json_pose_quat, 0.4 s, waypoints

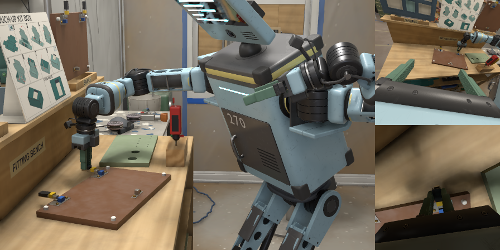R 530 -372 50, 3 -4 -100, -74 -67 0, 20. L 330 332 397, 61 -69 -39, -75 -66 -1, 110. Base. Camera 1000 1215 600, -47 -85 -24, -87 49 0
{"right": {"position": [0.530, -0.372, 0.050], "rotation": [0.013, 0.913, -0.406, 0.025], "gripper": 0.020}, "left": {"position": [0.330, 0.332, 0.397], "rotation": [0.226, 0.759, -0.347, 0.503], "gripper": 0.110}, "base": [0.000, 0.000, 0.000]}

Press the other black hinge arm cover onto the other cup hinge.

{"right": {"position": [0.530, -0.372, 0.042], "rotation": [0.012, 0.913, -0.406, 0.025], "gripper": 0.000}}
